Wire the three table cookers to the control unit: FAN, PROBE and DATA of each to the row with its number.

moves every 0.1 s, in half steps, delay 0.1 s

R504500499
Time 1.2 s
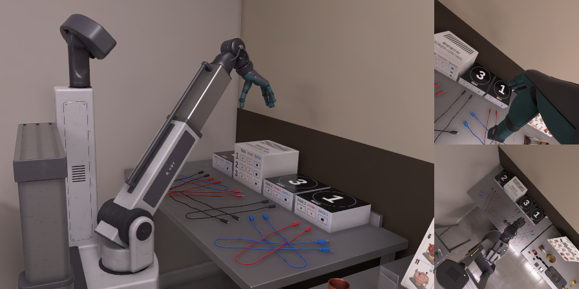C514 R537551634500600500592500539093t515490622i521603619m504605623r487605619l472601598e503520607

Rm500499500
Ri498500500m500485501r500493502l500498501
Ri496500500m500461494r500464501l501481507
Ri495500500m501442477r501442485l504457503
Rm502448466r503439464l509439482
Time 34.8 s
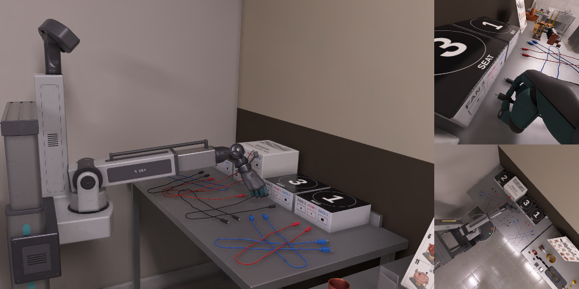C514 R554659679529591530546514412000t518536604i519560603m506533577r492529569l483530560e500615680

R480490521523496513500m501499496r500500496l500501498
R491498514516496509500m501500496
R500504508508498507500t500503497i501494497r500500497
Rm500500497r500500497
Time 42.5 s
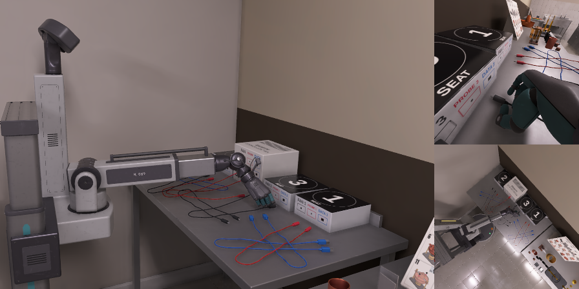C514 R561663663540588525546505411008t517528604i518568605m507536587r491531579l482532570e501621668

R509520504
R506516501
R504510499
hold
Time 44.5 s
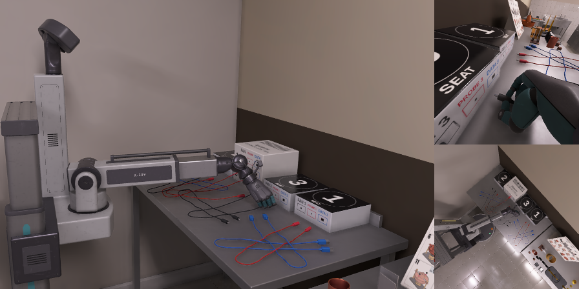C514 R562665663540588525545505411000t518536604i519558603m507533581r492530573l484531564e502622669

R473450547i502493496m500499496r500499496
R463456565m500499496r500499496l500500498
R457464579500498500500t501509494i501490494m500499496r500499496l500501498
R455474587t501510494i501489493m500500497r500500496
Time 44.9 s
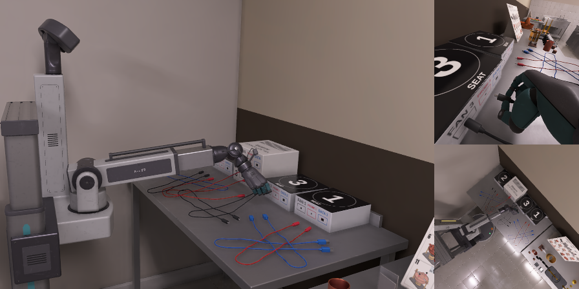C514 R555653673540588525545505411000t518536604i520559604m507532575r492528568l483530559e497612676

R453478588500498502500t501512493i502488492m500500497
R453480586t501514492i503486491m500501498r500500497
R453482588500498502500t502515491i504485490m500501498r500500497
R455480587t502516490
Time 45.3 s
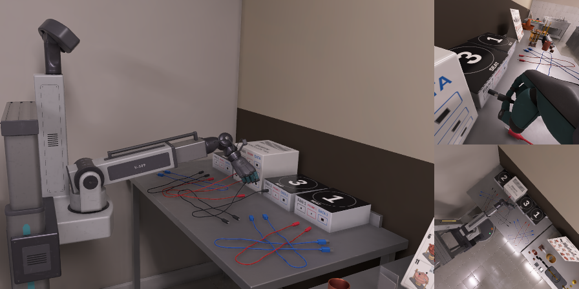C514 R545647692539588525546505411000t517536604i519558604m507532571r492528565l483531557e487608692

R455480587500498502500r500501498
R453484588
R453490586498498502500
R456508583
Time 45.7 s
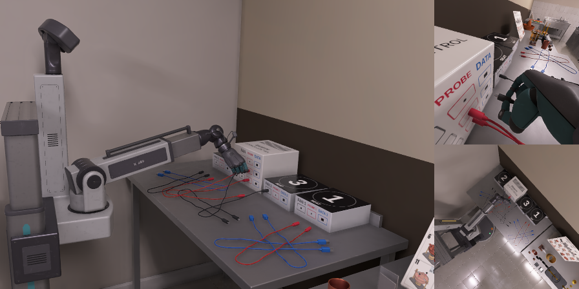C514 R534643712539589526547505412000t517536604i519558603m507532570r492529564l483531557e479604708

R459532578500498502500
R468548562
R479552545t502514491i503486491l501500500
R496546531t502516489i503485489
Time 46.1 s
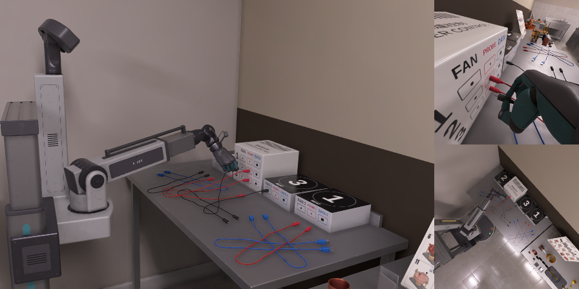C514 R524649728538589525548504412000t517536604i519558603m507532570r492529564l483531557e471609723

R510538520500498502500t502512493i503489493m500500499
R517530511t501510494i502490494
R516518507t501507496i502493496r499500498
R509510502
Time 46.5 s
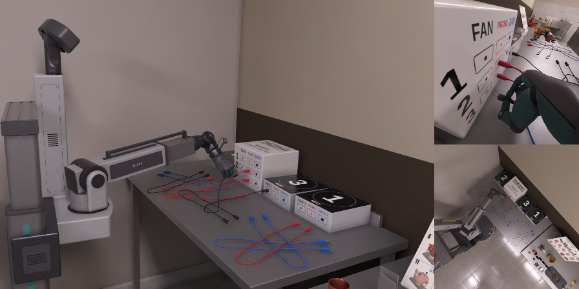C514 R525657734537589525548505413000t518536604i519558603m507532570r492529564l483531556e472616727

hold
Rl500500501
hold
R502498500502500502500
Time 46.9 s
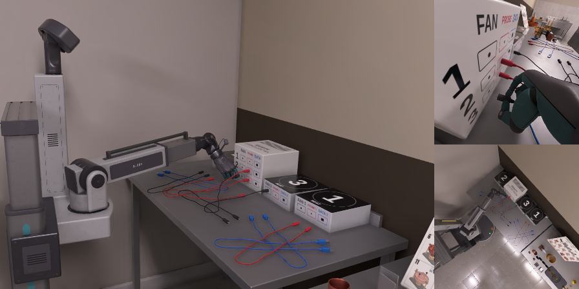C514 R526659734537589525548505413000t517536605i520559604m507532569r492529564l483531556e473617728

R504498499505502503500
R506500501507504505500
R511500502514508507500
R513498503518510508500
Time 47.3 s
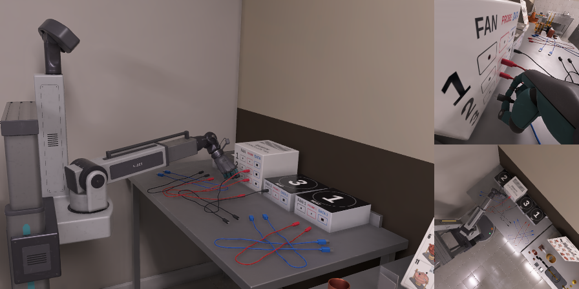C514 R527659735535589529546510412000t517536605i520559604m507532569r492529564l483531556e475616727

R511498502516508507500
R508498500509504506500
R506498501505502503500
R507500503
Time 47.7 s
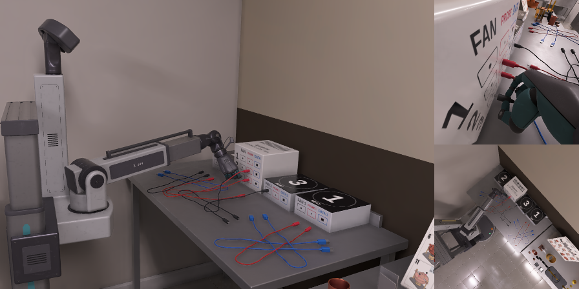C514 R528658736532588535541521411000t517536605i520559604m507532569r492529564l483531556e479613726

R507500503
R509500502
R509500502
R509500502t502510494i501490494
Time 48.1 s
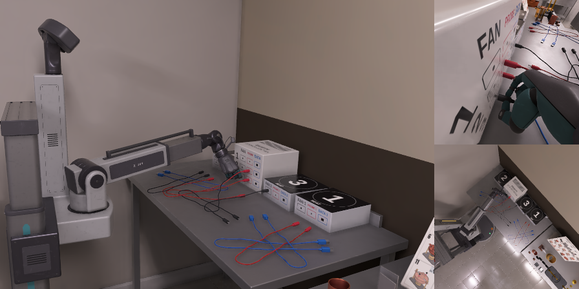C514 R530658736532588536541521411000t517536604i520559604m507532569r492529564l483531556e480613726

R507500503t502511493i501489493r500500499
Rt502513492i501487492
Rt503515491i501486491
Rt503516490i502485490
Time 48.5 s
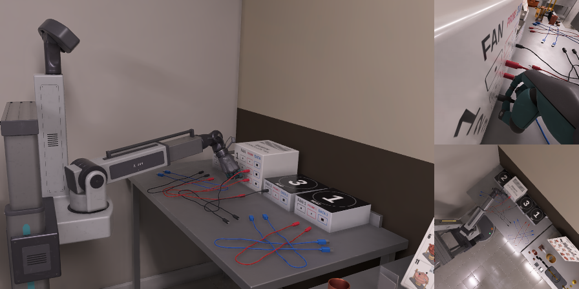C514 R530658737533588536541521411000t517536604i520558603m507532569r492529564l483531556e481613726

Rt503517489i503484490
hold
Rt503520486i504483487m500500501
R504502501t504522484i505481485
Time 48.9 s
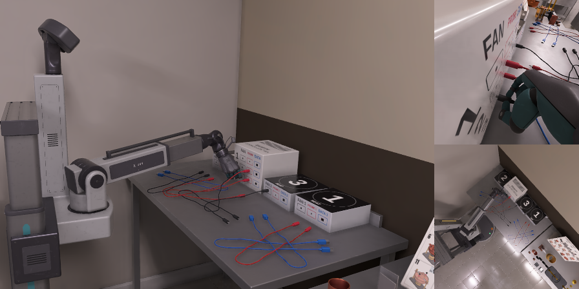C514 R530658737533588536541521411000t516536605i519558603m507532569r492529564l483531556e481613727

R509502502t504523483i505480484
R509500504i505481485
R511502506
R512502508
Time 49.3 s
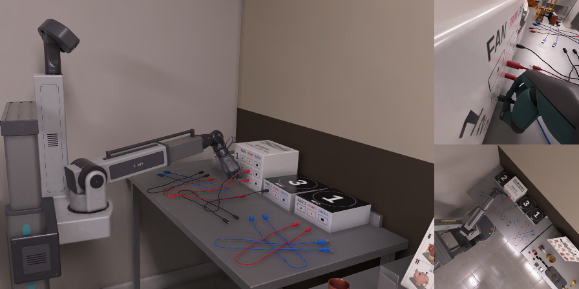C514 R531658737533588536541521411000t515536605i519557602m507532570r492529564l483531556e482613727

R512502508
R512502508
R514502507
hold
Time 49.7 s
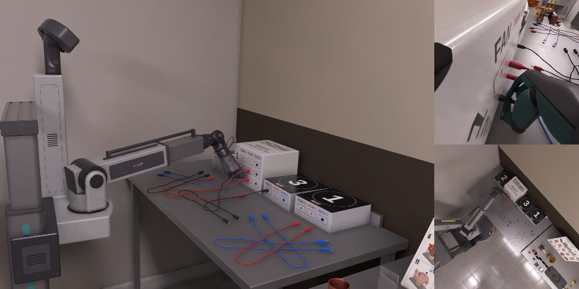C514 R532658738533587536540521411000t514537604i519557602m507532570r492529564l483531556e483613728

hold
R507502505
R502500502t507522484
R500500500t505516489i503486491m500500503r500500502l501500503
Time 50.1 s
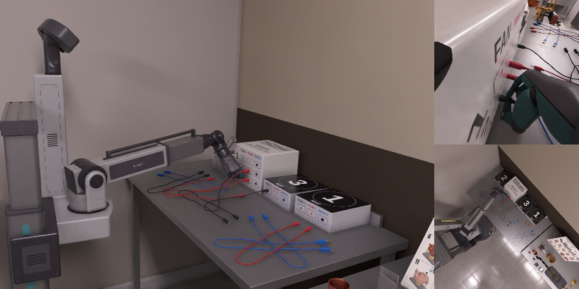C514 R532658737533587536541521411000t514537605i519557602m507532570r492529564l483531556e483614728

Rt503504497i500499499m500501507r500501506l501499507
Rt502493500i499509502m500502512r499503513l500501509
R500498500t501491499i498510503m499504513r499502510l499502511
R495492495t502490500i498510503
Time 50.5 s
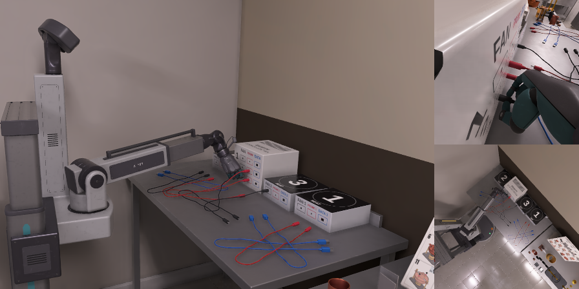C514 R532658738533587536541521411000t516534604i519562604m507533579r492530573l483531564e482613727

R488482492t501495500i499504501m499502505r500501503l500501505
R476474493500496500500t501499500m500501502
R463470498498492500500i500499500
R445480512496482499500i500499500
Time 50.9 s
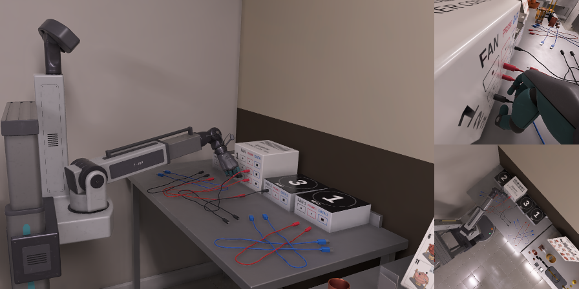C514 R527654736532588536543521412010t518527604i517568605m506536586r491531578l482532570e479610726

R432496525493472497500t500501500
R425504532493466495500
R421504533491466496500
R420504536491464496500
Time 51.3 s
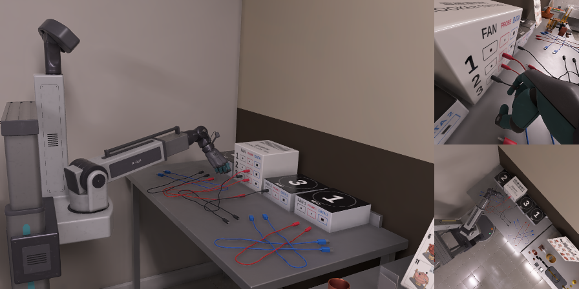C514 R512652742527589538561515422009t518528604i517568606m506536586r491532578l482532570e464609726

R422504535491464498500
R422504535493464497500
R424506535493466497500
R439514531493472497500
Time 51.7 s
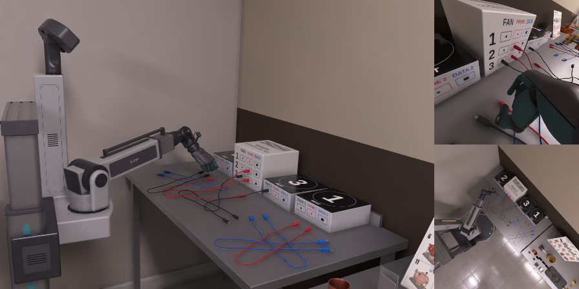C514 R493653750519591538580508441009t518528604i517568606m506536586r491532579l482532570e447611726

R458522525496478499500
R483526516
R500524510
R505514505
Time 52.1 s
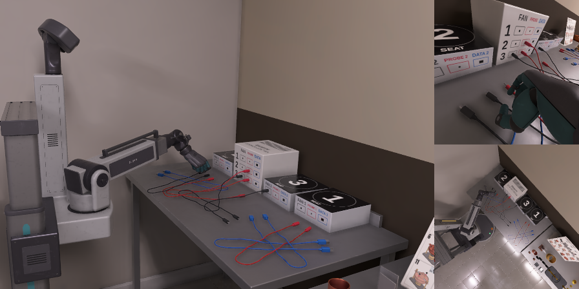C514 R485658755516592537587505451009t518528604i517568606m506536586r491532579l482532570e438615727

hold
R502500498
hold
R502500500500498500500
R507504505500494500500
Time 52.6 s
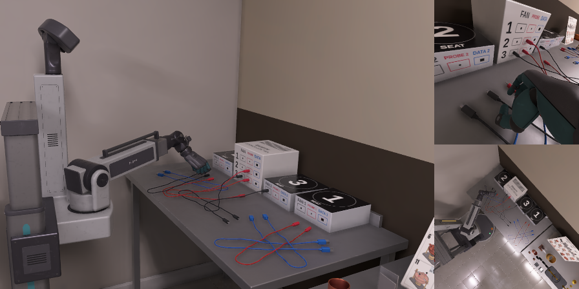C514 R485660756515591537587505451009t518528604i517568606m506536586r491532579l482532570e438617727

R514508509500488500500
R523514520500480500500
R526520525500476500500
R520524518500482500500
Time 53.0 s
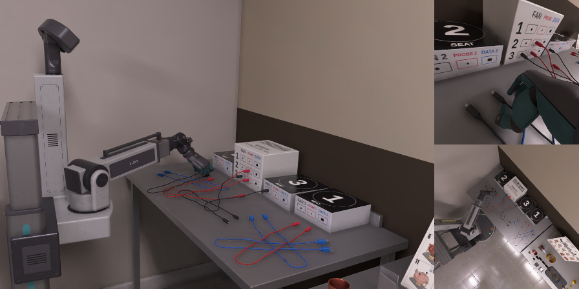C514 R489662759511592538592505462009t518528604i517568606m506536586r491532579l482532570e441618727

R512524508500490500500
R505520503
R502518500
hold
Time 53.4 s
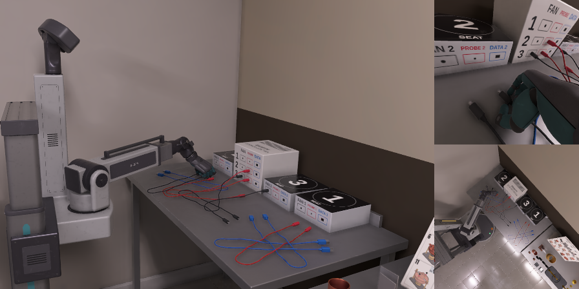C514 R491666761508592539595505468009t518528604i517568606m506536586r491532579l482532570e444622728

R500508500
Rt500503500i500498501
Rt500504500i500497501
R500506500t500504500i500497501
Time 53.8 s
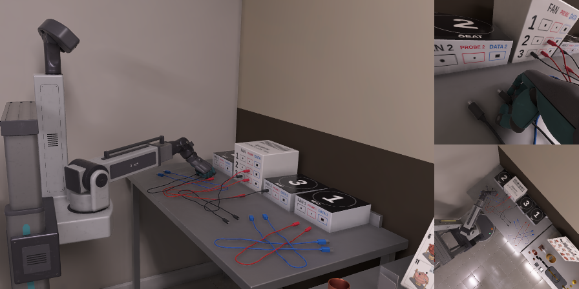C514 R491667761509592539595504468006t518529604i518565604m506536586r491532579l482532570e444623728

Rt500503500i500497501
Rt500503500i500497501
Ri500496501
Rt500499500i500500501
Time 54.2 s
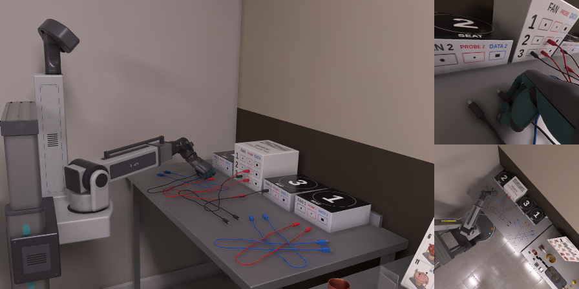C514 R491667761509592539595505468001t518533604i519561604m506536586r491532579l482532570e444623728

Rt500505497i501495498m500499498r500499497l500500499
Rt501511493i502490494m500498496r500499496l501499497
Rt501516491i502487491m500498496l501499496
R502498500t501514493i502488493m500498496r500499496l502499496
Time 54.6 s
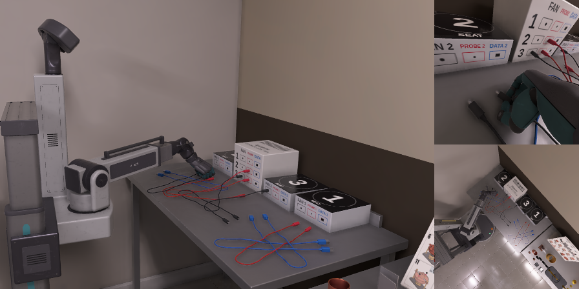C514 R491668761508592539595505468000t518535602i519559602m506535584r492531576l482532568e444623728

R502492500t502515493i502486492m500498496r500499496l502500496
R502482500t502511496i498490495m500499496r500499496l501500496
R502470500t503506497i499494497m500499496r500499496l501499496
R502468498m501499496r500499496l500499496
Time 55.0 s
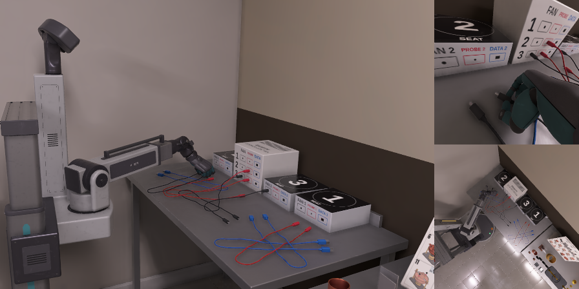C514 R491665761508592539595505468000t517536604i519559603m506533579r492530572l484531562e444622728

R502476498m501499496r500499496l500500496
R502488500m500499496r500499496
R502496500m500499496r500499496
Rt501505497m500500496r500500496l500500499
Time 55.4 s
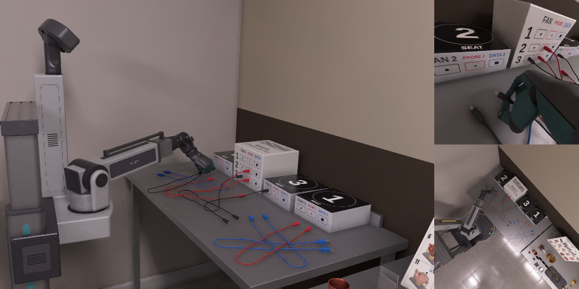C514 R491660761508592539595505468000t518536604i519560604m507532574r492528568l483531558e444617728

hold
hold
R507494494500504500500m500501498r500500497
R516484486500508500500
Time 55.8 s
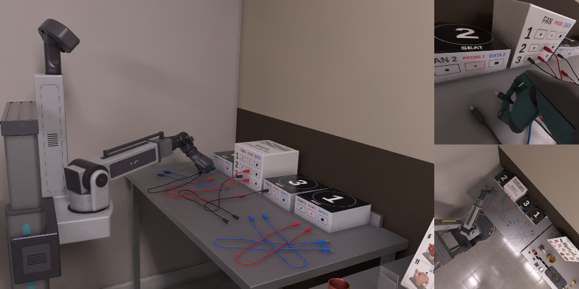C514 R491660761508592539595505468000t518536604i519560604m507532571r492528565l483531557e444617728

R527472474500516500500
R541462463500522500500
R555460449502528500500
R563462442502534500500
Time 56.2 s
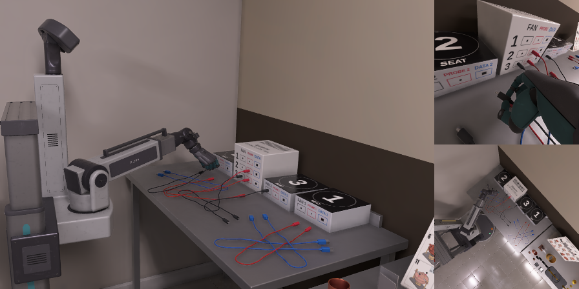C514 R498653755514592538589505455000t518536604i519560604m507533570r492528564l483531557e448613727

R566466437500536500500t501506497i501491495
R568468434500536500500t501508496i502490494
R568470436500534500500t501510495i502488493
R563476442500532500500t501512494i502487492
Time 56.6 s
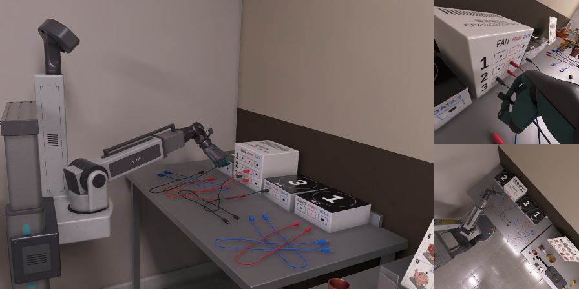C514 R513646740523591534574506433000t518536604i520559604m507533570r492528564l483531557e459606723

R550488457498524498500t502513492i502486490
R535504474498516498500t502515491i502485489
R520516490t503513493i500487491
R510520498500502500500t503508496i501491495m500500499l501500500
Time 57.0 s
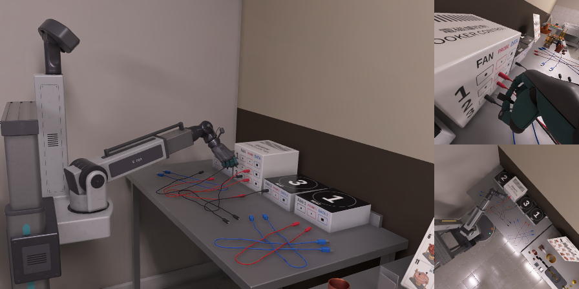C514 R522644732529591529562505422000t517536604i520558603m507533570r492528564l483531557e470603721

R504514501t503506497i500494496
hold
hold
Rt501506496
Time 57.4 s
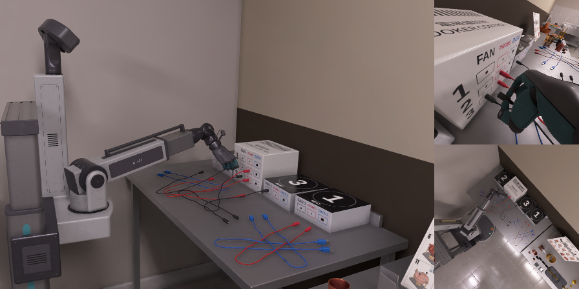C514 R523647733529591529562505422000t519536604i519559604m507532569r492528564l483531556e471606722

R504500499
R511500502500498500500
R518500506500496500500
R521500510
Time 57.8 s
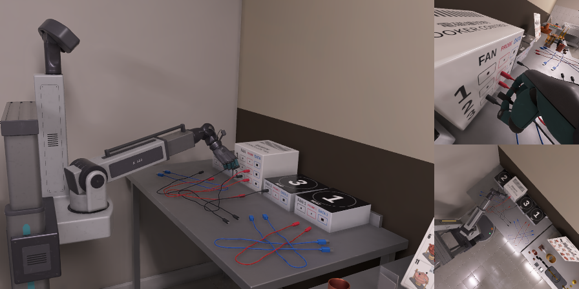C514 R524647733529591529563505423000t519536604i519559604m507532569r492528564l483531556e471606722

R520500508500498500500
R513500503
hold
R502498500
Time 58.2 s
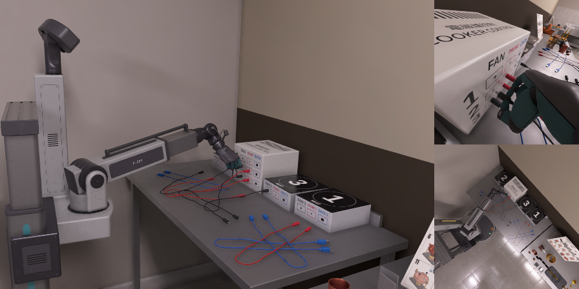C514 R527647735528591529564505423000t519536604i519559604m507532569r492528564l483531556e475606723

hold
R502500500500498500500
R504500499500496502500
R506500501502496502500
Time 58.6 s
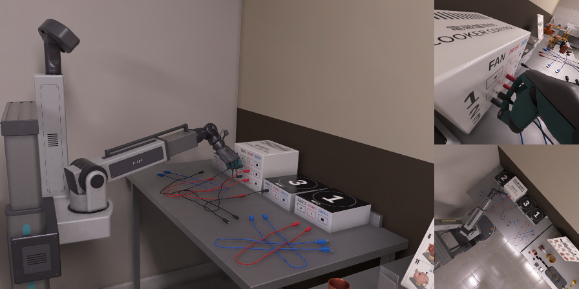C514 R527647735528591530565505424000t519536604i519559604m507532569r492528564l483531556e475606723

R509500502
R507500503
R507500503
R507500503
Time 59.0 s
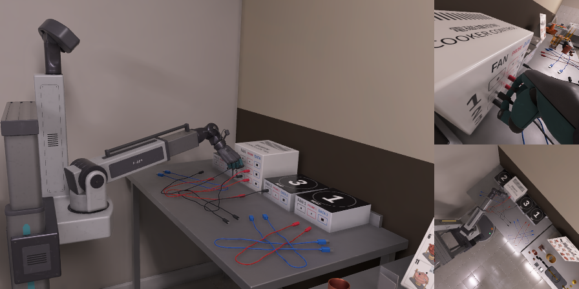C514 R529647736527591531566506425000t519536604i519559604m507532569r492528564l483531556e476605723

R509500502
R509502504t501507496i502491495m500500501
Rt502509495i502490494
R507502503t502511495i502488493
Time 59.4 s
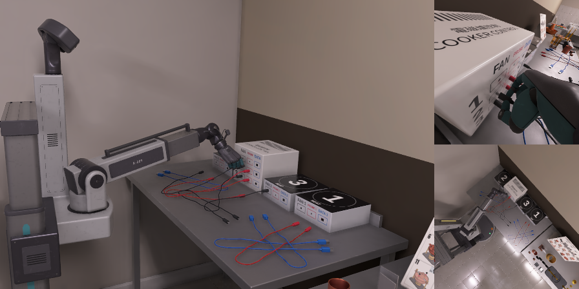C514 R529647736527591531566506425000t517536603i519559603m507532570r492528564l483531556e477606724

Rt503512494i503487492
Rt503514492i502486490
Rt504515490i499487490
Rt505516490i502488492m500500499
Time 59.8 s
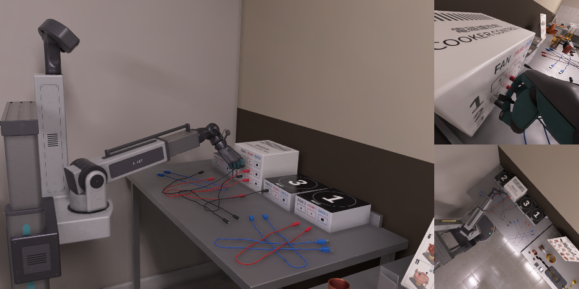C514 R530647736527591531566506425000t516536604i520557602m507532570r492528564l483531556e477606724

hold
hold
R500500498
R495500495
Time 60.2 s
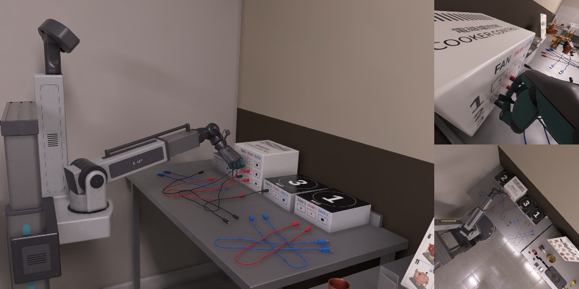C514 R530647736527591531566506425000t515536605i520557602m507532570r492528564l483531556e477606724

R491500494
R490500492t504512492i501492496
R495500495t503507495i500496499
Rt503507495
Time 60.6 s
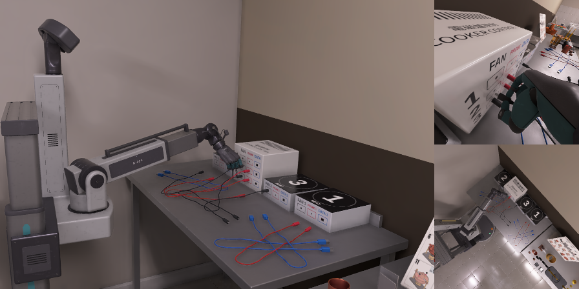C514 R528647735527591531566506425000t518536605i520557602m507532569r492528564l483531556e475606723

hold
Rt501506495
R502500498
R503502497500498498500
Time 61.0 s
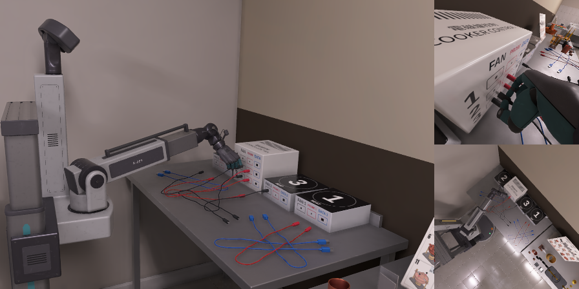C514 R528647735527591531566506425000t520536604i519559604m507532569r492528564l483531556e475606723

R503504497502496498500
R505504497503496495500
R505502497503496495500t500505497i502493495
R506502501
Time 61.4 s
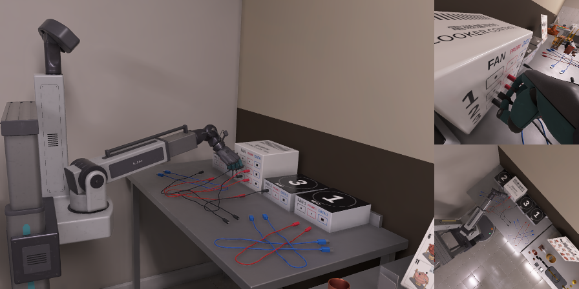C514 R528647735529590533568505427000t520536603i519559604m507532569r492528564l483531556e474607721

R509500502
R509500502
R506500501
R509500502t500506497i501492495
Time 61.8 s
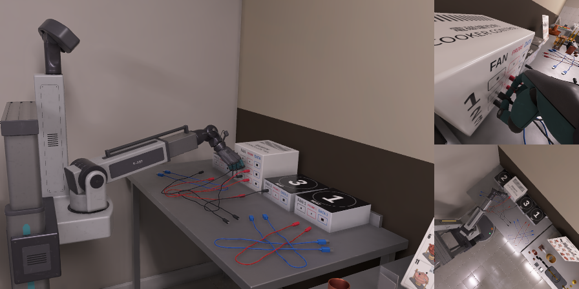C514 R530647735529590533568505427000t520536603i520559604m507532569r492528564l483531556e475607721

R509500504t500508496i501490494
Rt501509495i501489493
R507502503t502511494i502488492
Rt503513493i503486491
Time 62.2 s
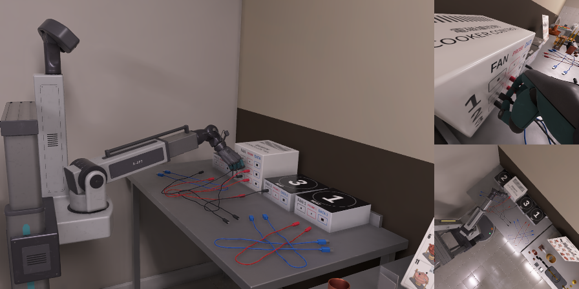C514 R530647736529590533568505427000t518536603i519559603m507532569r492528564l483531556e476607721

Rt503514492i503485491
hold
Rt504515491i502487492
Rt504515490
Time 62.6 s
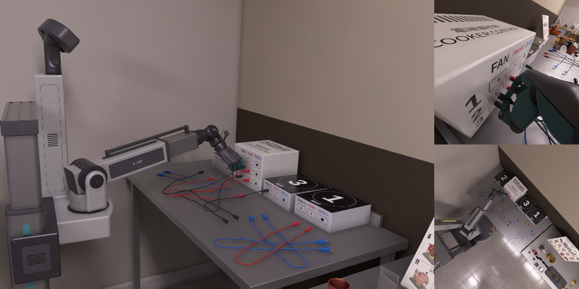C514 R530647736529590533568505427000t517536604i520557602m507532569r492528564l483531556e476607721

hold
hold
R500502500
R497502497
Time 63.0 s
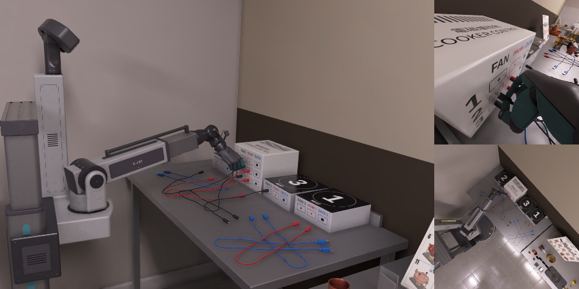C514 R530647736529590534568505427000t518536604i520557602m507532569r492528564l483531556e476607721

R497504495
R496504493t502511493i501491495
R499504496t501506496i500496498
R506502499
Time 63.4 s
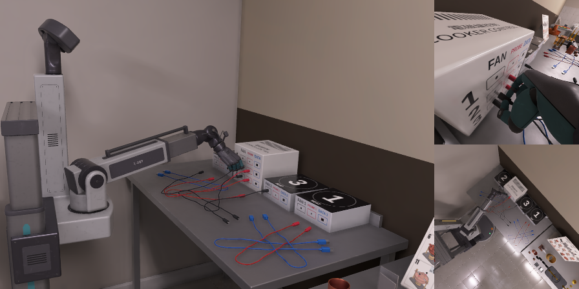C514 R529648735529590533568505427000t519536604i519557602m507532569r492528564l483531556e475608721

R509500502
R509500502i501494497
R507500503
R507500503i501493497
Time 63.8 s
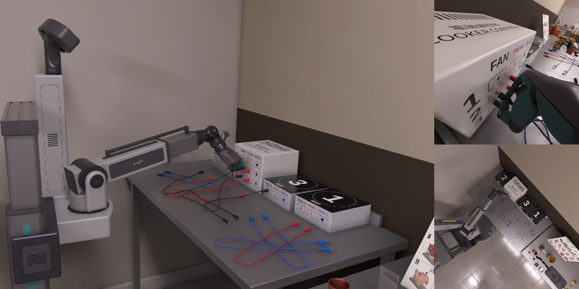C514 R530648735529590533568505427000t519536604i519559603m507532569r492528564l483531556e476608721

R507500503t501509495i502492496
Rt501510494i502490495
Rt501512492i502489493
Rt502513491i502487492
